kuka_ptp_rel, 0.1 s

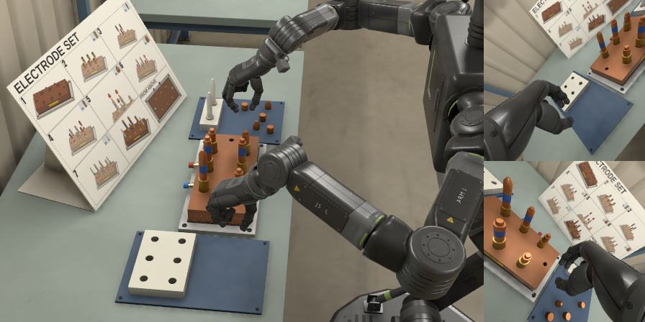R joints 71 44 -69 110 -132 79 -126, 510 -155 135, 1 0 -100, 99 14 1, 26, tips 15 27 124, 24 67 125, 6 68 125, -10 41 65, -21 39 59. L joints 66 70 -56 108 75 -66 16, 482 322 179, 0 0 -100, -94 34 0, 26, tips 15 -26 125, 23 -67 125, 6 -68 125, -10 -40 66, -22 -39 59. Torso joints 330. Base. Camera 359 1396 1192, 8 -78 -62, -99 -10 0

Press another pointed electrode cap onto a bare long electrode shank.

R: PTP_REL {A1 -2.03, A2 3.32, A3 -0.12, A4 0.84, A5 -0.25, A6 -3.09, A7 -1.21}
R: GRIP(26.0)
L: GRIP(26.0)
